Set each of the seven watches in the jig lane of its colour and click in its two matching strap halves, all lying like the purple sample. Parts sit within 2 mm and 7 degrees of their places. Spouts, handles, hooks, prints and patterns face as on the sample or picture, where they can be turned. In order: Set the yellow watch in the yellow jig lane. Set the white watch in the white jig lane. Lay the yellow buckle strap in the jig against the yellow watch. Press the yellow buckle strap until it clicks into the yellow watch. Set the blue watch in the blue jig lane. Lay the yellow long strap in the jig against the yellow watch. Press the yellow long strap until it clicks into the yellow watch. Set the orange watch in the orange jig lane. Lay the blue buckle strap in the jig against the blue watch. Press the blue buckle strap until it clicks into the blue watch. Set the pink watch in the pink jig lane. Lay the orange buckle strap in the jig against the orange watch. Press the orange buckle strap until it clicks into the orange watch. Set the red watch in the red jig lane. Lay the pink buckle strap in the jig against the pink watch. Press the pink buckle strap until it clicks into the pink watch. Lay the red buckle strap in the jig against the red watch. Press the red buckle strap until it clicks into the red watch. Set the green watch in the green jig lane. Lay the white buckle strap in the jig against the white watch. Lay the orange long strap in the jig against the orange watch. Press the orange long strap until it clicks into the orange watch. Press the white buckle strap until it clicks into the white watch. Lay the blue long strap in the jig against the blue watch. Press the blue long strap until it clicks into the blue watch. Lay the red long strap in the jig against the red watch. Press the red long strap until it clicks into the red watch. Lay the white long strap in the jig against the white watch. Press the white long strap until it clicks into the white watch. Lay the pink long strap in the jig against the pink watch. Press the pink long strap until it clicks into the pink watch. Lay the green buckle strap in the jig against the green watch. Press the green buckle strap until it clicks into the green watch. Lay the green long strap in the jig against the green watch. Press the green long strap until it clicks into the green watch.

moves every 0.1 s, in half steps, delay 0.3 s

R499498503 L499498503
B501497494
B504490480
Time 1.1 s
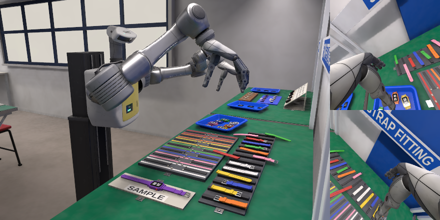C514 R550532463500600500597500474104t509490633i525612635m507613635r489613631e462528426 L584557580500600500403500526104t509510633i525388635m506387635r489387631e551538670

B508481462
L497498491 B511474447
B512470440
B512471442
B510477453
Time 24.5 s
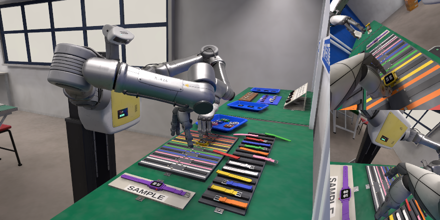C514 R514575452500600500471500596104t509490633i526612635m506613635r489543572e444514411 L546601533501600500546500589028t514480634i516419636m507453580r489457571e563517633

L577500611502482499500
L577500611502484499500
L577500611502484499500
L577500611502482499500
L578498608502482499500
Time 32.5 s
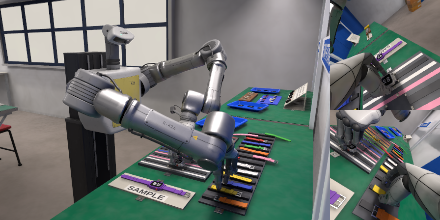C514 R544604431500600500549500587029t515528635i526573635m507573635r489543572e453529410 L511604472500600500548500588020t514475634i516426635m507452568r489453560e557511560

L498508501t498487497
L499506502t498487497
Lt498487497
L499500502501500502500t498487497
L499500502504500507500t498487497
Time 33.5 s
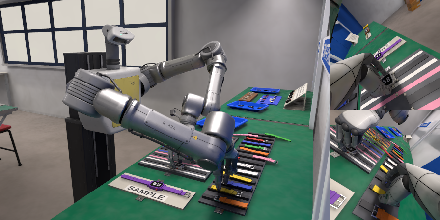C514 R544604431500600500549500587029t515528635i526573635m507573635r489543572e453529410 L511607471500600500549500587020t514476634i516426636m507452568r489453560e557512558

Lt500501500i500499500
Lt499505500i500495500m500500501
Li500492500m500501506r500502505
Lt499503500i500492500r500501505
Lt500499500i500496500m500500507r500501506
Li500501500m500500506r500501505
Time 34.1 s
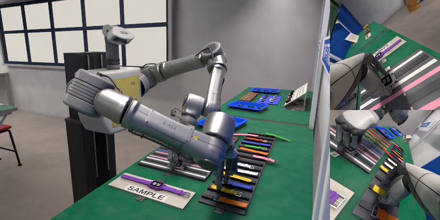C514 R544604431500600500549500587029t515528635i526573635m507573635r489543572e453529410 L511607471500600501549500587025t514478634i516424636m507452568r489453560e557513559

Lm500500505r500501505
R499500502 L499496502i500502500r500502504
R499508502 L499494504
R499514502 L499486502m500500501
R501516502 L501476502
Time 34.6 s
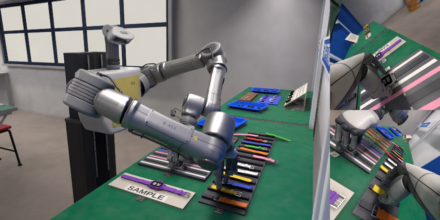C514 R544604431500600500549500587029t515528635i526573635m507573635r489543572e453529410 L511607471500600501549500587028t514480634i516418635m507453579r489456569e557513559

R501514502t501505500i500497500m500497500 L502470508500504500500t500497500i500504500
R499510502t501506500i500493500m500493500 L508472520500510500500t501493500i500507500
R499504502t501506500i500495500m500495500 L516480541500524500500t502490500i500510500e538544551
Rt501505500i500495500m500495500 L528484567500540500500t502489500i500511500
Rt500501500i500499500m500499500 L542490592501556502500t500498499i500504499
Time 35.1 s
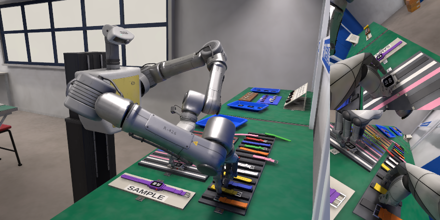C514 R544607431500600500549500587028t515529635i526572635m507573635r489543572e454531410 L511603472500600501550499587027t514479634i516419636m507453580r489457571e557511560

R499498504t500505498i500497499m500498499r500500499 L553494614501570502500t500494498i501508498m500500498r500499498
Rt501510497i499496498m499496498r500500497 L556498625501578502500t500499500i500503500m499500500r500499500
Rt501512496i499495498m499495498 L558500631502582499500r500500501
R499490502t501511497r500500497 L558500631502584499500t500499501
R498476507t501511497i499494499m500495498r500500497 L560498630502584501500t500499500i500502500r500501500
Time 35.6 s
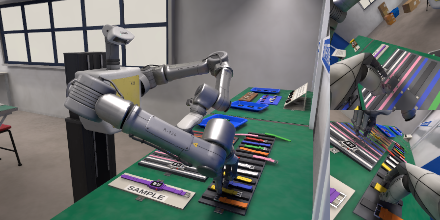C514 R544608431500600500549500587018t516533635i526567636m507567635r489543571e454532410 L520600490500600500579500561010t515469633i517432635m507453580r489457571e568525580

R501462523499500498500t500510497r500500497 L561498632504584501500t500494498i501507498m500500498r500500498
R503452545t500510497r500500497 L561500632504584499500t500501500i500499500m500500501r501500500
R508458575499500498500t500510497r500501497 L558500631504582499500t500500501m500500501
R512472603499500496500t500511497r500501497 L558500631504582499500r500500501e496484549
R514488623t500511497r500501497 L561500632504582499500e493478552
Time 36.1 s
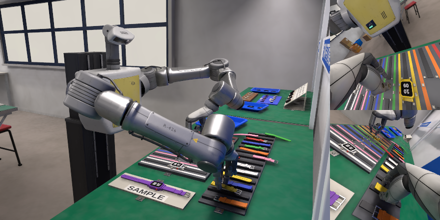C514 R544604432500600500549500587016t516535634i525567636m507567635r489543566e453529410 L535600523500600499600500493005t516465634i517436635m506453579r489457571e572533599

R515494633497500497500t500511497 L561498632504584499500
R514498638497500497500t500510497r500501498 L560498630504584499500e484472565
R515496640499500496500t500510497 L560500630503582497500e475452568
R513498640501500496500t500511497r500502499 L560498630503582497500e466436573
R515496640498500494500t500511497 L558496631503582497500e457446586
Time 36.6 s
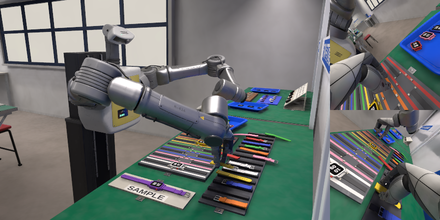C514 R547599458502600498549500587016t516535634i525567636m507567635r489544562e459522414 L551600556500600498569499428006t516465635i517434635m506453581r489457571e570529616

R514498638498500494500t500510497 L558496631504582499500e449466603
R514498638t500510497 L558498631504584499500e436480620
R513506626499500496500t500510497 L556498625503580497500e422488624
R509518606t500510497 L552498616503574497500e412494623
R506526575499500496500t499510497 L543502596503562497500e416504604
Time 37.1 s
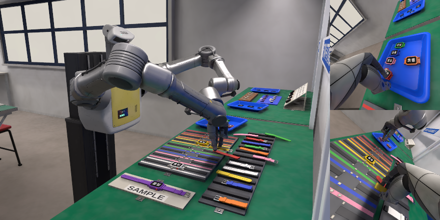C514 R552598494506600496549501587016t516535634i525567636m507567635r489547560e476513427 L566600589499600498504498400006t516465635i517434635m506453581r489457571e560517640

R504528547t499510497 L532508572503548497500
R501522523t499510497 L520518544501530498500
Rt499510497 L510522520501516498500
Rt499510497 L502518506
Rt499510497 L498508501
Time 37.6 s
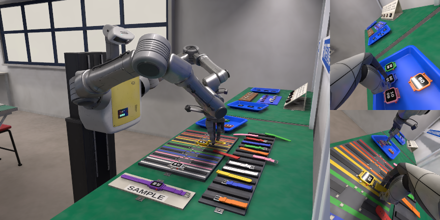C514 R555603519508600495549501587016t516535634i525567636m507567635r489547560e491509444 L579601616499600500447499415006t516465635i517434635m506453581r489457571e539516668

Rt499510497
Rt499510497
Rt499510497
Rt499510497
Rt499510497
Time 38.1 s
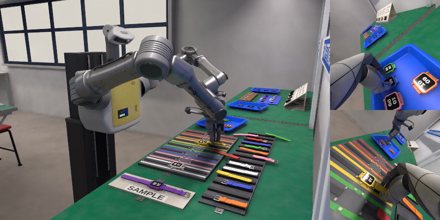C514 R555605520508600495549500587016t516535634i525566636m507567635r489547560e492509444 L580605619500600500441500419006t516465635i517434635m506453581r489457571e537517671

R497498497t499510497 L497498497
Rt499510497 L496498495
Rt499510497
Rt498510497
Rt498510497
Rt498510497
R495500510503500497500t498510497 L498502499
R493500519507500496500t498510497 L496506499
R494502514t498510497 L496510501
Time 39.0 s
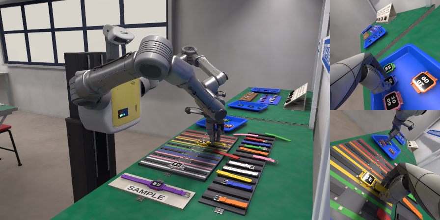C514 R555605519508600495549500587016t516535634i525566636m507567635r489547560e492509444 L580605619500600500441500419006t516465635i517434635m506453581r489457571e538517670

R497504505t498510497 L496508501
R498506501t498510497 L498504501
R498506499t498510497 L498502499
R497504497t498510497 L501502496
R497502497t498510497 L503502491
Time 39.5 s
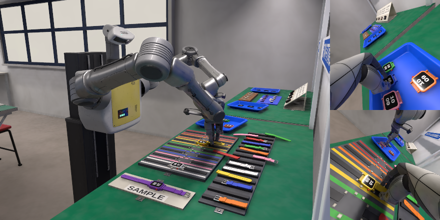C514 R554606522510600498549497587016t516535634i525566636m507567635r489547560e492511444 L580607619500600500441500419006t516465635i517434635m506453581r489457571e538517670

Rt498510497 L507502483
R498500499t498508498i500496498m500497499 L512502478
R498502501t499503500i500498500m500499500 L515502475t500500499
Rt500499500i500501500m500501500 L513502475
L510500478498500501500
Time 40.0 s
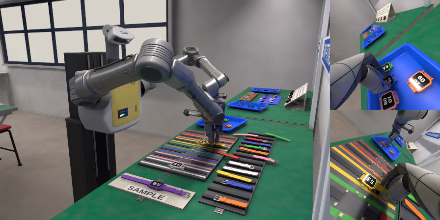C514 R554607522510600498549497587016t516535634i525566636m507567635r489547560e492512444 L581607616500600501441501419006t516465635i517434635m506453581r489457571e540517668

R498496501i500501500m500501500 L506500486
R498488501t500499500i500501500m500501500 L502500491t500500501
R497478503502500499500t500497500i500503500m500503500 L499498496t500503501i499495501
R497474511510498499500t499495500i500505500m500505500r500499503 L499494498t499506500i499491500
R494478521519498501500m500504500r500499506 L498490501t499509500i499486501
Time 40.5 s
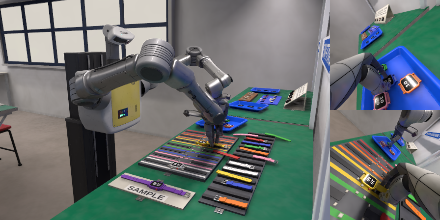C514 R554607522509600498549497587019t516533634i526568636m507568635r489547560e493512444 L585607612500600500441500419006t516465634i517434635m506453581r489457571e545518663

R494490523521498502500 L498488499t498511500i499486500
R492500523521500502500r500499506 L498490499t499509500i500492500
R491508519515500502500r500498505 L498494499i500498500
R491514511 L498496501i500501500
R491518505r500499502
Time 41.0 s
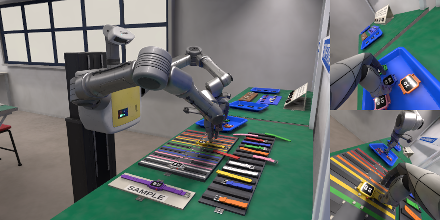C514 R554603527509599510548487587029t515528634i526573636m507573635r489546566e491517439 L585606611500600500441500419024t514476634i516419636m506453581r489457571e544517664

R492522502
R492528502 L498498499
R490536503
R491536505
R492532507
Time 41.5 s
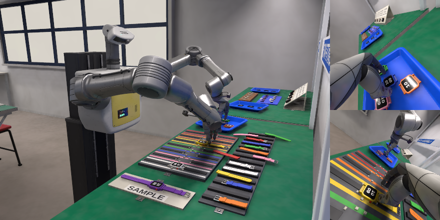C514 R553605529509599515548483586028t515529634i526573636m507573635r489543571e491523437 L585605611500600500441500419028t514480634i516418636m506453580r489457571e544517664

R493520506t499496502
R495506506
R497494503
R496484499t499496502
R497478489
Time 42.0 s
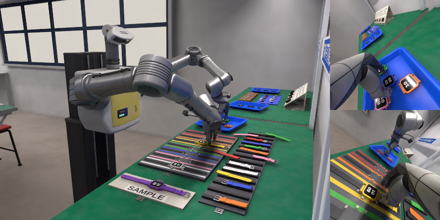C514 R553605529508599513548485586027t515530633i526573636m507573635r489543571e492522438 L585605611500600500441500419028t514480634i516418636m506453580r489457571e544517664

R496476474t500501500
R497482449498502501500
R498486423496504501500
R501490398495504504500t500501499
R500496383493504504500
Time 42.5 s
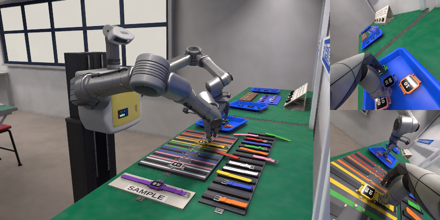C514 R552601526508599515548483586031t515526635i526573636m507573635r489543571e489521435 L585605611500600500441500419028t514480634i516418636m506453580r489457571e544517664

R500498375491504505500
R499498373491504505500
R499498373493504506500
R499500373493504506500
R498500375491504505500
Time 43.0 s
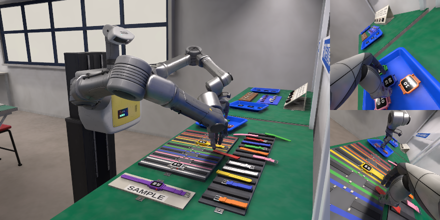C514 R553600497506599509552490585029t515528634i526573636m507573635r489543571e476522424 L585605611500600500441500419028t514480634i516418636m506453580r489457571e544517664

R497500380491504505500
R499504398493502504500
R499510421495502504500
R500518450
R500518471496502501500
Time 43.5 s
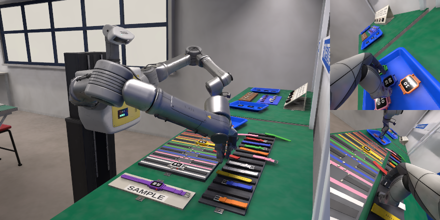C514 R553600465501600503555497584029t515528634i526573636m507573635r489543571e464524416 L585605611500600500441500419028t514480634i516418636m506453580r489457571e544517664

R497512490
hold
R498500501
hold
hold
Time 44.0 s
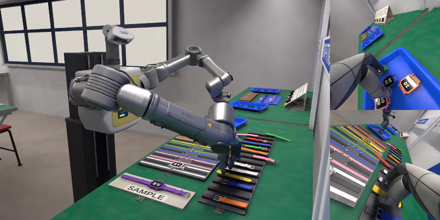C514 R553604455500600500556500583029t515528634i526573636m507573635r489543571e462527414 L585605611500600500441500419028t514480634i516418636m506453580r489457571e544517664

hold
hold
L496498501
hold
L498498501
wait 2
L498504501
